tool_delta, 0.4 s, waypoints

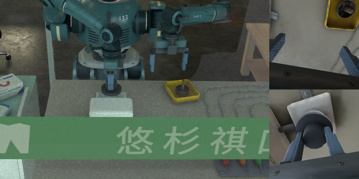R -55 917 1414, 0 100 0, 1 0 100, 40. L 157 862 1448, 1 100 -3, 99 0 15, 110. Base. Camera 1032, 2 56 83, 100 -4 0

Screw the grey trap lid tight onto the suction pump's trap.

R500500500500500500515 L500500500 B500500500
